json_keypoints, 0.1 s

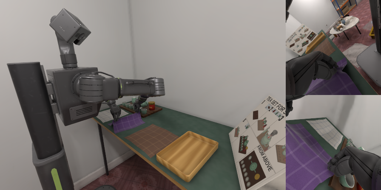R 498 109 66, 0 0 -100, -2 100 0, 0, tips 16 35 103, 21 43 106, 5 38 105, -9 36 47, -18 35 42. L 296 112 67, 0 1 -100, -1 100 1, 0, tips 14 -44 100, 22 -49 105, 6 -46 105, -9 -36 47, -18 -35 43. Base. Camera -92 -698 483, 61 75 -27, 76 -64 -6
{"right": {"points": [497.3, 108.9, 185.5, 497.7, 98.9, 65.5, 497.4, 118.9, 65.5], "thumb": [16.2, 35.3, 103.1], "index": [21.0, 42.8, 105.8], "middle": [5.3, 38.1, 104.9], "ring": [-8.9, 35.8, 46.7], "little": [-18.4, 34.8, 42.5]}, "left": {"points": [296.6, 110.8, 186.5, 295.9, 121.7, 66.6, 296.2, 101.7, 66.4], "thumb": [14.0, -43.9, 100.3], "index": [21.8, -49.0, 105.4], "middle": [5.8, -46.0, 104.7], "ring": [-8.9, -35.7, 46.7], "little": [-18.4, -35.2, 43.1]}, "base": [0.0, 0.0, 0.000]}

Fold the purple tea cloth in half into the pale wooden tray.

{"right": {"points": [498.2, 108.7, 188.9, 498.9, 98.8, 68.9, 498.5, 118.8, 68.9], "thumb": [17.0, 59.7, 90.3], "index": [15.1, 25.4, 97.7], "middle": [3.1, 25.6, 96.3], "ring": [-8.6, 35.6, 46.8], "little": [-17.7, 34.0, 43.1]}, "left": {"points": [296.9, 110.6, 188.9, 295.9, 121.5, 69.0, 296.2, 101.5, 68.9], "thumb": [16.0, -59.7, 90.9], "index": [17.2, -34.9, 99.3], "middle": [4.4, -34.7, 98.3], "ring": [-9.1, -36.0, 46.3], "little": [-17.8, -34.3, 43.7]}, "base": [-0.2, 0.0, -0.001]}
